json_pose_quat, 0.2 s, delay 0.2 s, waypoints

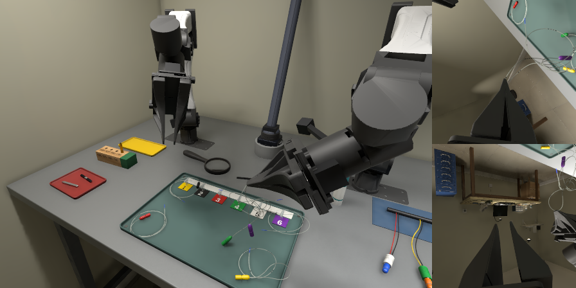R 420 -79 213, 72 51 -47, -63 76 -15, 18. L 446 110 192, 40 -76 -52, -4 55 -83, 0. Camera 751 217 422, -77 -44 -46, -49 87 -1
{"right": {"position": [0.420, -0.079, 0.213], "rotation": [0.504, -0.325, 0.792, 0.115], "gripper": 0.018}, "left": {"position": [0.446, 0.110, 0.192], "rotation": [0.171, -0.115, 0.864, -0.460], "gripper": 0.000}}

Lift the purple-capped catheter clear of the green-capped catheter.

{"right": {"position": [0.419, -0.078, 0.216]}, "left": {"position": [0.446, 0.109, 0.193], "rotation": [0.168, -0.119, 0.864, -0.459]}}
